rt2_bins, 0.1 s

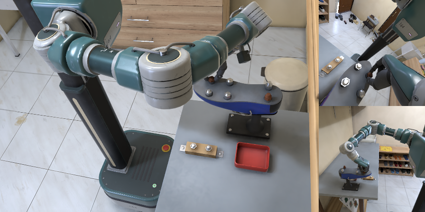R 417 -17 204, 0 0 -100, -99 -11 0, 5, tips 15 33 124, 15 61 125, 7 44 68, -9 40 60, -21 39 54. Base. Camera 545 -635 896, -29 55 -78, 95 28 -16

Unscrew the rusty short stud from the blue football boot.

0 128 128 129 128 129 169 255 128 128 128 128 128 128 128 128 127 128 129 127 128 129 127 128 128 128
